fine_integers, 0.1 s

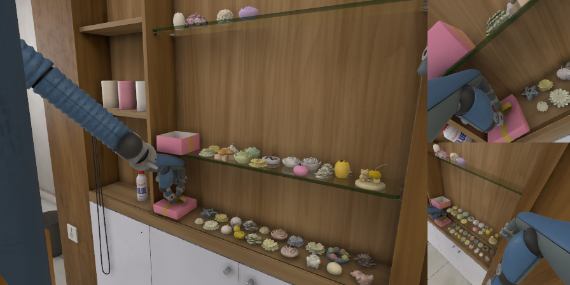R 648 -272 531, -7 25 -97, 97 26 0, 154, tips 26 -17 196, 37 167 198, 7 168 200, -22 168 194. L 859 471 75, 22 11 -97, -97 -8 -23, 0, tips 26 -65 197, 28 -103 199, 11 -72 101, -18 -69 90. Camera 116 -226 509, 80 56 -22, 57 -82 0
64812,-27195,53091,-17788,-23192,-2374,15360,2639,-1741,19634,3708,16708,19849,700,16787,19958,-2204,16845,19370,85923,47066,7519,-21435,19590,-1343,0,2599,-6521,19676,2845,-10291,19921,1109,-7226,10093,-1845,-6883,9042

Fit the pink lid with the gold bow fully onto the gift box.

64794,-27196,53106,-17818,-23205,-2372,15360,2631,-1731,19637,3711,16702,19851,696,16783,19960,-2207,16840,19372,79314,46849,8610,-21507,19675,-1322,31,2671,-7019,19523,2892,-9771,19791,1108,-7229,10081,-1844,-6893,9044
